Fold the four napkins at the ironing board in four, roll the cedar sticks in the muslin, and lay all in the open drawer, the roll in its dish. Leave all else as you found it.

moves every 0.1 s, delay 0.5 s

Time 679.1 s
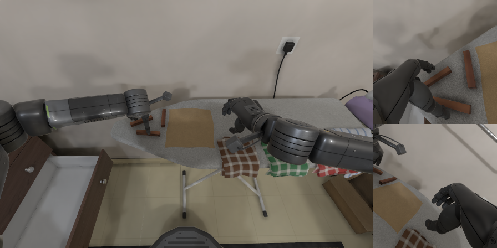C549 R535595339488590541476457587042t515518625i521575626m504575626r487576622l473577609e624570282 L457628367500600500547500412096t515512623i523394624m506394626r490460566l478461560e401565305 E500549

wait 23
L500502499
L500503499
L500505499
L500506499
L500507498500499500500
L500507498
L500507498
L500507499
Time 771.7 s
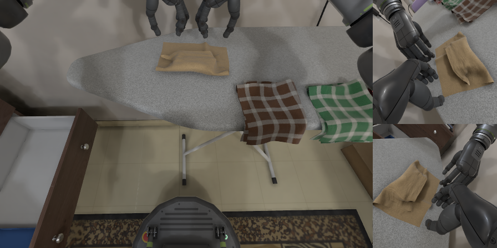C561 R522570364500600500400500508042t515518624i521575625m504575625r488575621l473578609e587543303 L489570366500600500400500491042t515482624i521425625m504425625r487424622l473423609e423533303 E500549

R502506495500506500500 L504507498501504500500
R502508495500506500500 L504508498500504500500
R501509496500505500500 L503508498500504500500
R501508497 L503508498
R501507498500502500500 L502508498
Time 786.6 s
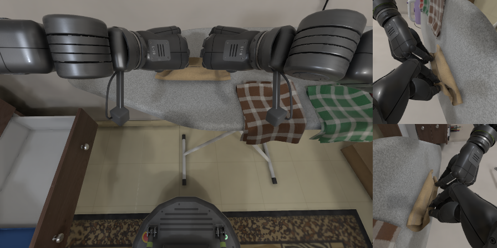C561 R519569335499568573400494505000t516542625i521556626m504549625r487552622l471554610e618550283 L493570335500568573400506494000t515457624i521444626m504449625r487448622l471446610e393529286 E500549

hold
hold
hold
R500500496499501500500t500496500i500505500m500505500r500505500l500505500 L500499496499500500500t500505500i500495500m500495500r500494500l500494500
R500499493497501500500t500495500i500506500m500506500 L500498493497500500500
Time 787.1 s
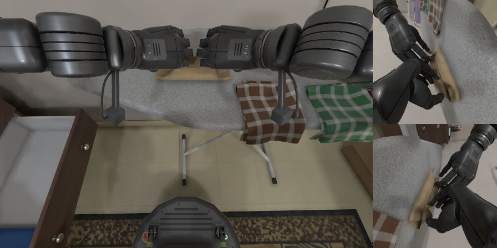C561 R521569335499569572400494505031t515523625i521570626m504569625r487570622l472571609e619549282 L491569335499569572400506493032t515477624i521429625m504430625r487430621l473428609e392529285 E500549

R501497489496500500500i500505500 L499496490496500500500
R502495487495500500500r500502500l500502500 L498496488495501500500
R503494487494500500500 L497495487494501500500
R504494488493500500500 L496493487493500500500
R505494490492503502500 L495493489492497498500
R506493491492506504500 L494492490492494496500
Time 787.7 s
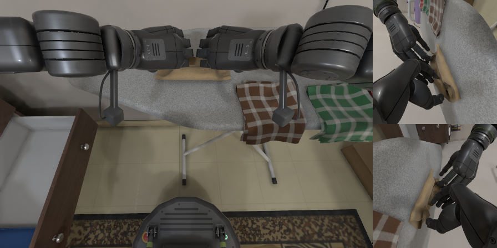C561 R521569334500570571400494506038t515521625i521573625m504573625r487574621l472576610e619549281 L491569334499570571400506493039t515480625i521426625m504426625r487426621l472424609e391528284 E500549

R507492492491507505500 L492492492491493495500e494492490
R509492493491507505500 L490492492491493495500
R511491495491508504500 L487492494491492495500
R513492495491508504500 L486492494491492496500
R513492497492507504500 L485492496492493496500
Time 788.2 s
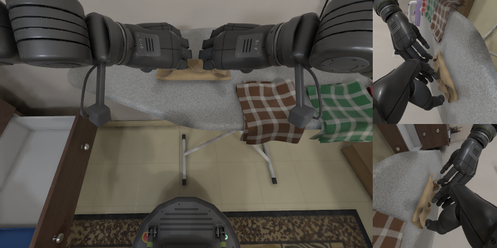C561 R523566328500578563400494507042t515518625i521575625m504575625r487576621l472578610e621546280 L490566328499578563401506491042t515481625i521425625m504425625r487424621l472422609e390524281 E500549

R512493498493506504500 L486493497493494496500
R510493499494505503500 L488494498494495497500
R507496499496504502500 L491496499496496498500
R505498499498502501500 L495498499498498499500
R502500499
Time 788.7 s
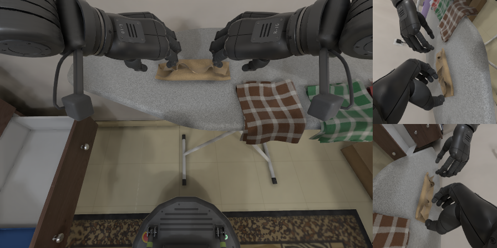C561 R528562325501587550403488522042t515518625i521575625m504575625r487576621l472578610e623544277 L484562325499586550403512477042t515481625i521425625m504425625r487424621l472422609e386523276 E500549

hold
hold
hold
hold
R500501500
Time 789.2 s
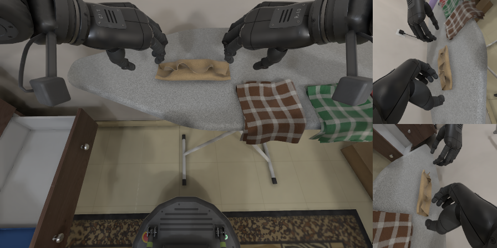C561 R532559324500591542406486531042t515518625i521575625m504575625r487576621l472578610e625543274 L479559324500591542406514468042t515481625i521425625m504425625r487424621l472422609e382524272 E500549

hold
hold
R499501499
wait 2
R499501501499499500500t500506500i500495500m500495500r500495500l500496500 L503501501499501500500t500493500i500505500m500505500r500505500l500504500
R497501503497498500500 L506501504497502501500
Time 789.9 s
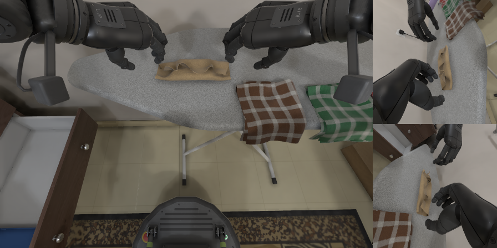C561 R533559324500591542406486530042t515518625i521575625m504575625r487576621l472578610e625543274 L479559323500591542406514469042t515481625i521425625m504425625r487424621l472422609e382523272 E500549

R495501506495497499500t500506500m500495500r500495500 L510501506495503501500t500493500i500505500m500505500r500505500l500504500
R494502507494495498500t500505500i500496500m500495500r500495500l500496500 L512501508494504501500t500495500i500505500m500505500r500505500l500504500
R493502508493494498500t500505500i500496500m500495500r500495500l500495500 L514502509493505501500t500495500i500505500m500505500r500505500l500505500
R492503508493494498500t500505500i500496500m500495500r500495500e489495514 L514502510493506502500t500495500i500505500m500505500r500505500
R492504509492494499500t500505500i500495500m500494500r500495500l500495500 L513503510492506502500t500495500i500505500m500505500r500505500l500505500
R493505509492494499500t500505500i500496500m500494500r500495500l500495500 L511503510492506502500t500496500i500505500m500505500r500505500l500505500
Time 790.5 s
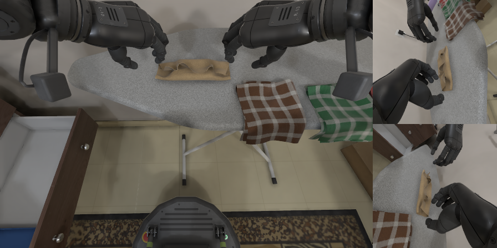C561 R532560325500591540405487529035t515522625i521572625m504572626r487572621l472575610e625543275 L480559324500591540406513470034t515477625i521428625m504428625r487428621l472425609e383523273 E500549

R493506509492493498500t500505500i500495500m500494500r500495500l500494500 L509504510492506502500t500495500i500505500m500505500r500505500l500506500e517499515
R493507508492493498500t500505500i500495500m500494500r500495500l501494500 L507505509492506502500t500495500i500505500m500505500r500505500l500506500
R494508508491494498500t500505500i500495500m500495500r500495500l501494500 L504506509491506501500i500505500m500505500r500505500l500506500
R494509508489495499500i500495500r500496500l500495500 L502509510489505500500t500497499i500502500m500501500r500504500l500505500
R494511508488496499500t500502499i500499500 L501512510488504500500t500495498i500503499m500501499
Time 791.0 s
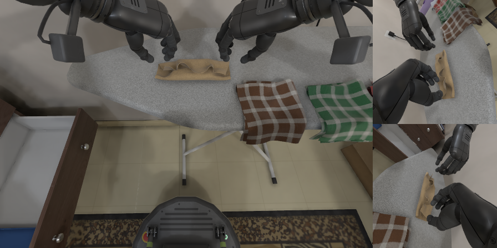C561 R528561329499596529403493521021t515529625i521566625m504565626r487565622l472569610e619542281 L487560329500596529403507477019t515469625i521435625m504436625r487435621l472431609e391522281 E500549

R495513507488497500500t500505498i500498499m500498499 L501515508488504501500t500498500i500501500m500501500
R498513504492498500500t500501500i500498500m500500499 L499516504492503501500t500497499i500502499
R500514501496499500500 L497515501496501500500m500501500
R501514499 L494515499t499502500i500501500m500501500
R501514498m500500501 L494515499t499503501
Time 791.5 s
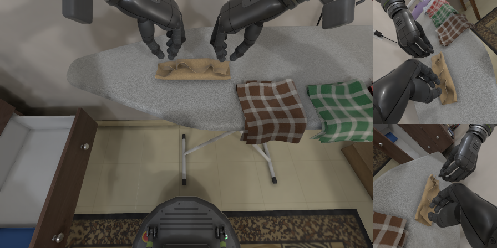C561 R525564333500599512401498511006t515537625i521559625m504556626r487558622l473560610e612543289 L490563333500599512401502486006t516463625i521442626m504443625r487442621l472440609e398524289 E500549

R501514499m500500501 L495515499500500500500e497504499
R501512500 L497513499e498502499
R501510500 L498511499e500500500
R501507499 L499508499e499503500
R500505499 L499505499e501501501
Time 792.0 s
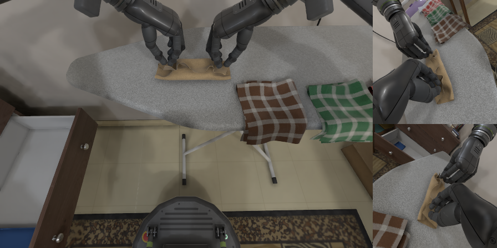C561 R524570334500600500400500508003t515538624i521556625m504556625r487557622l472558610e608546292 L489570335500600500401500490000t516459623i521444625m504444625r487443621l472442609e401530292 E500549

hold
R500503499m500503501
hold
hold
Rm500504501
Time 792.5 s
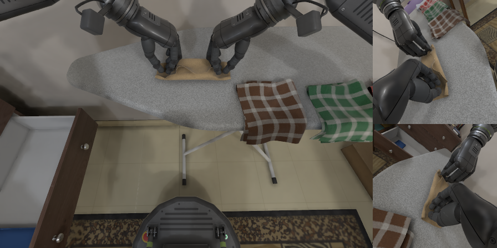C561 R525575335499600500400499508002t515538625i521556625m504554625r487557622l472558610e609549291 L488576335500600500400500490003t515462624i521444625m504444625r487443621l472442609e399532292 E500549

R500502499
L500502499
Rm500504502 L499502499
R501502499 L497501499m499499501
R503501499 L496501499
R504502499m500504502 L496501499
R504502499 L496502499
R503501498 L496502499m501500499
R503501498m500501501 L496502499
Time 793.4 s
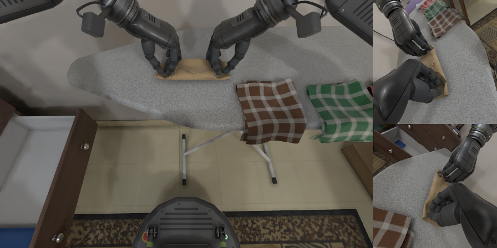C561 R525576335499600501400499508002t515538625i521556625m504555624r487556621l472558610e609549291 L487576335500600500401500490003t515462624i521444625m504445625r487443621l472442609e399532292 E500549

R503501499m500499500 L496502499
R503501499 L496501499
R502501499m500498499 Lm500501500
R501502499m500498499 L499502499
hold
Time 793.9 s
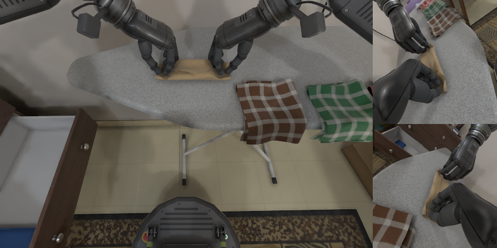C561 R526576335499600500400499508004t515538625i521556625m504559626r487556621l472558610e610549290 L485577335500600500401500490004t515462624i521444625m503444626r487443621l472442609e398533291 E500549

L499502499
hold
hold
hold
R500498499 L499499499
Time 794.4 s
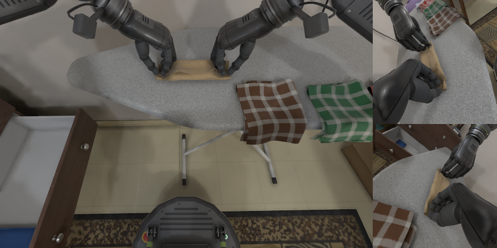C561 R528576335500600500400500508003t515538625i521556625m504557626r487556621l472558610e611549290 L484577335500600500401500490004t515462624i521444625m504444625r487443621l472442609e397533290 E500549

R500495499 L499496499i499499500m499500501
R500491499 L499491499
R500489499 L499488499
R501487499501501500500 L499486498501498500500m500500499
R501487498501503500500 L498486497502496500500i501501500
R502486496503505500500 L497486496503495500500
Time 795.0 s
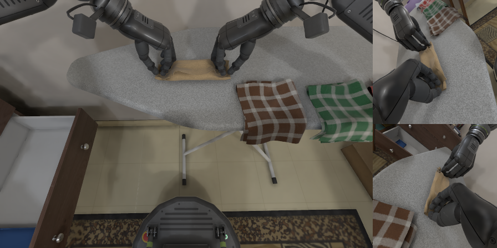C561 R528576335500600500400500508003t515538625i521556625m504556626r487556621l472558610e611549290 L484577335500600500400500490003t515462624i521444625m504444625r487443621l472442609e397533290 E500549

R504487495504507500500 L497486495504494499500
R506487493504508500500 L497486494504492499500
R506488491504508501500 L497487492504492500500e493485489
R507488489504508501500 L497488491504492500500
R508489488504508501500 L496488490505492500500
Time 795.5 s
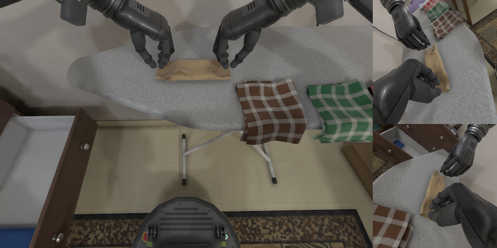C561 R528570334500600501401500511003t515538625i521556625m504556626r487556621l472558610e611547290 L483570335500600501401500487004t515462624i521444625m503444625r487443621l472442609e396531289 E500549

R509490488504507500500 L496490490504493499500
R508491488504506500500 L496491490503494499500
R507494490503505500500 L497494492502495500500
R505496492 L498496494502496500500
R503498496501502500500 L499499496
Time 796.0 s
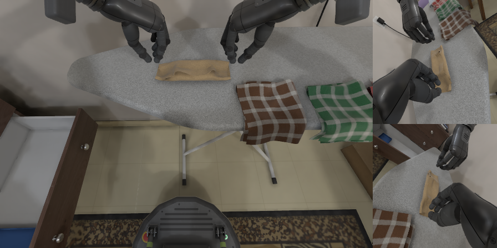C561 R531563331499600509403497524003t515538625i521556625m504556626r487556621l472558610e616544285 L482564332500600509404502474003t515462624i521445625m503444625r487443621l472442609e392525284 E500549

R501500498
hold
hold
R504500498499501501500t500494500i500505500m500505500r500505500l500505500 L502500500500498500500t500506500i500494500m501494500r500494500l500494500
R509499496499503502500t500489500i500511500m500510500r500509500l501508500 L505500501499495500500t500511500i500488500m501488500r501491500l500493500
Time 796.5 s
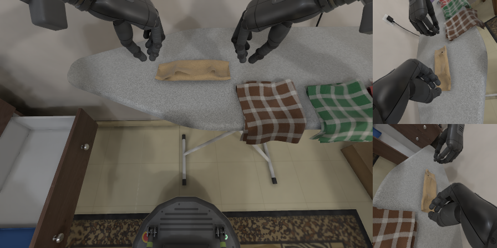C561 R535559327500599514405496532003t515538625i521556625m504556626r487556621l472558610e621542280 L480560329500599513406505465003t515462624i521445625m503444625r487443621l472442609e389522279 E500549

R515497495499505502500t500484500i500516500m500513500r501511500l499514500 L509500502499491500500t500516500i500483500m500486500r501489500l500488500
R519497494499506502500t500482500i500518500m500517500r500513500l500514500 L511500503498488499500t500518500i500482500m500485500r501487500l500483500
R522497493498507503500t500481500i500518500m500518500r500516500l500516500e514497479 L512500503497486499500t500519500i500482500m500483501r500484500l500483500
R524497492498509504500t500481500i500518500m500519500r500520500l501519499 L513500504497485499500t500519500i500482500m500481501r500480500l500483500
R524495492498509504500t500481500i500518500m500519500r500517501l500519497 L514500504497485499500t500519500i500482500m500480500r500482501l501485498e517483506
R523496492498509504500r500516500l500513497 L513501504497485499500i500487500m500486500r500483500l501489497
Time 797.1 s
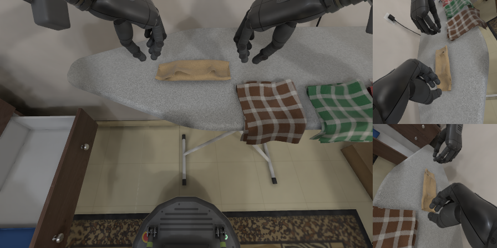C561 R537559326499599513406495534012t515534625i521560625m504561625r487560621l472562610e622542278 L481560329500599513408504462013t515467624i521440625m504439625r487439621l472437609e390522279 E500549

R521496493498509504500l500507498 L513500504497484498500l501491497
R519497493498509503500 L512500504497484498500m500497500
R517496493499508503500 L512500504497484499500
R516497493499509503500 L511501504497484499500
R515497493499508503500 L512501503498485499500e521485504
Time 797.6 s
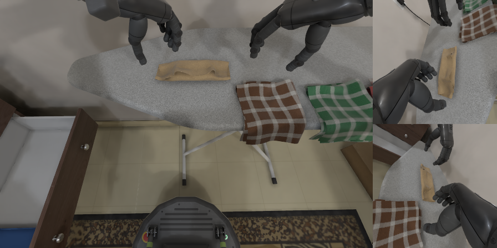C561 R547557323495599511412491547067t515506625i521588626m504588626r488586622l472589609e629543267 L487560331498600508419503441068t515495625i521411625m504412626r488414622l472412609e396516283 E500549

R513498493500508503500 L512501502499485499500
R512497493502508503500 L512501502500484500500
R511497494503508502500 L512502502500484500500
R510497494503507502500 L512504503500484500500
R509498494502507502500 L512505503500484500500
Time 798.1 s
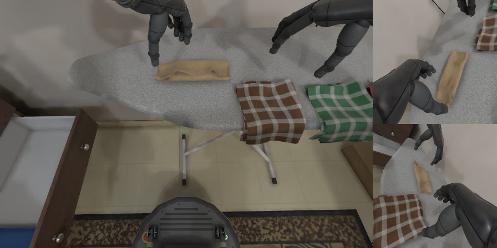C561 R557555320490599509421487560081t515498625i521594626m504595626r487595622l472595607e634544256 L493559334499600502439501421083t515502624i521404625m504404626r488403622l473405607e404510286 E500549

R509498494502508502500 L511506503500484500500
R508498494503507502500 L510507501500484500500e525489502
R508499493503507502500 L508508501501484500500
R507499493503507503500 L507509501501484500500
R506500493503507502500 L505513501500487500500
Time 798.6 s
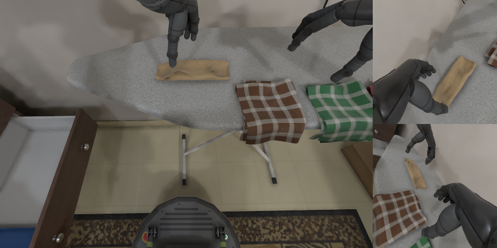C561 R563553318487598513431481570081t515498625i521594626m504595626r487595622l472595607e637544246 L500560335500600500462500407083t515502624i521404625m504404626r488403622l473405607e415503288 E500549

R505500494503506502500 L504516501500491500500
R503501495502505502500 L502516500500494500500
R502501496502504501500 L501514499500496500500
L499509499
hold
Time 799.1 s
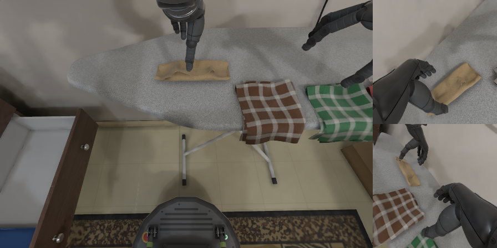C561 R568552315485597520441475577081t515498625i521595625m504595626r487595622l472595607e639545237 L505563337500600501490500400083t515502624i521404625m504404626r488403622l473405607e427499290 E500549

hold
hold
hold
hold
hold
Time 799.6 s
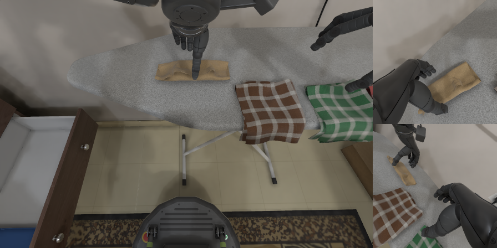C561 R570552314484596524448471581081t515498625i521595625m504595626r487595622l472595607e639546230 L507570337499600500501500400083t515502624i521404625m504404626r488403622l473405607e432501293 E500549

L499500499
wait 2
L499501500
L499503500
L499505499
L499507499
L499508499500500499500e502499499
L499509499e502500500
L498508499
L498508499
